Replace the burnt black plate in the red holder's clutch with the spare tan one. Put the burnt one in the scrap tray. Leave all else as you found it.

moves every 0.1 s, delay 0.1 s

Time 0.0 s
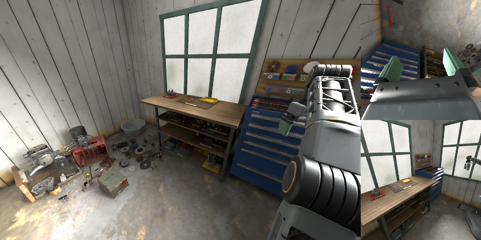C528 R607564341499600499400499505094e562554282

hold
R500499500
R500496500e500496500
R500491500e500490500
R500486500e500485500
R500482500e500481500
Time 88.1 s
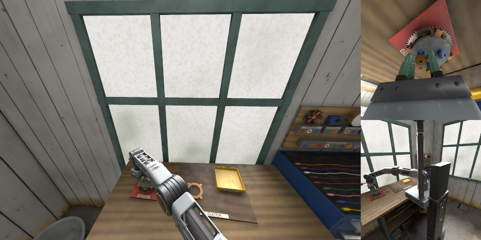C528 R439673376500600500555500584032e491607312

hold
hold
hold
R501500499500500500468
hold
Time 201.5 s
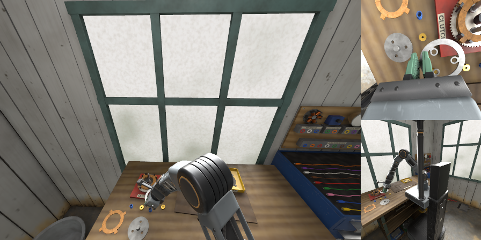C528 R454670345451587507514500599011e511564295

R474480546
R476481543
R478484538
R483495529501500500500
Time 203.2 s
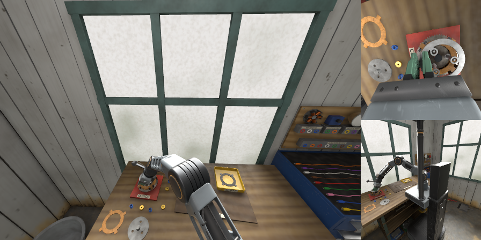C528 R440672369450586506512500599011e504580308

R500513499
R501513500
R501512500
R500511500
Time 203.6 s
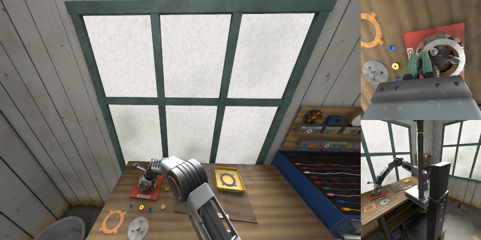C528 R440677368450586506512500599011e503582309

R500509500
R500505500
hold
hold
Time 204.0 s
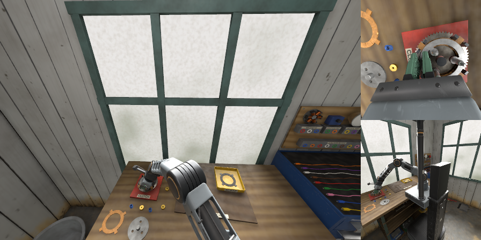C528 R440680368450586506512500599011e502584310

R500501500500500500510
R500501500500500500507
hold
hold
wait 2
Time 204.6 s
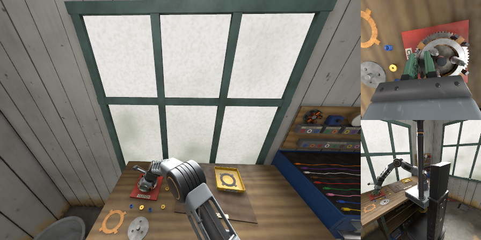C528 R440680368450586506512500599018e502585310

hold
hold
R501492500
R501483500
R500471499
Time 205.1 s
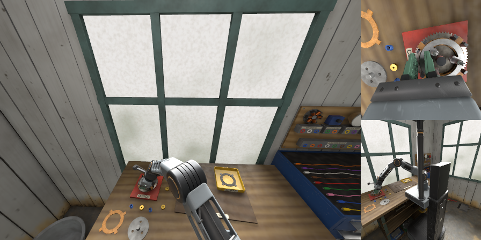C528 R440678368450586506512500599018e503584309

R498465497
R493472490
R486484480
R477499468
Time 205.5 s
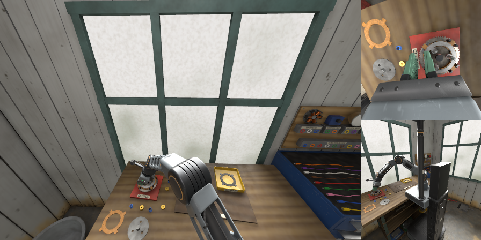C528 R438666366450586506512500599018e504577305

R471508458
R467514453
R466514452
R466515451
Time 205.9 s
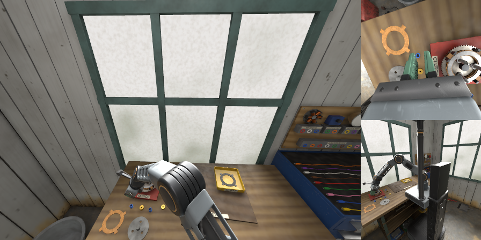C528 R426670348450587506512500599018e499575298

R466515451
R467515451
R469515454499501500500
R474519463
